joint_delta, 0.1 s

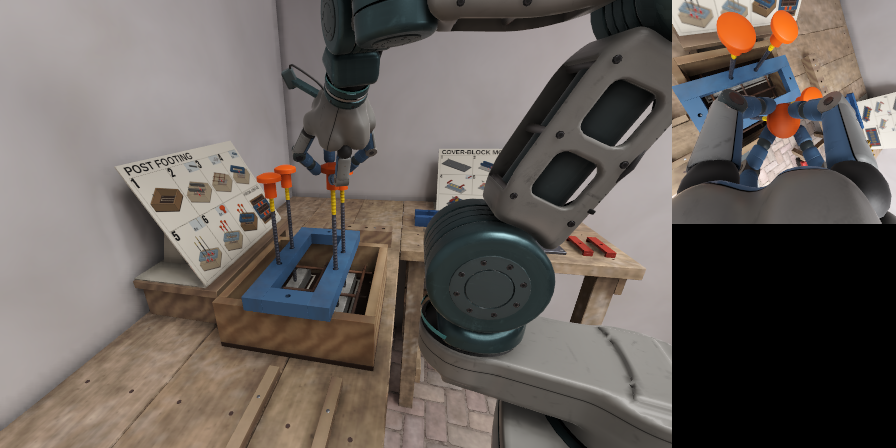R joints -1 -11 -33 129 58 45 97, 485 -165 361, 42 -52 -75, -78 -62 0, 40, tips 0 -27 156, 20 0 154, 0 31 157, -24 0 156. Torso joints 595. Base. Camera 235 330 470, 41 -83 -37, -90 -43 -3

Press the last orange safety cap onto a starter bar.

R507495497524481489524485t500523488i477500487m500461476r527500484 B500500500
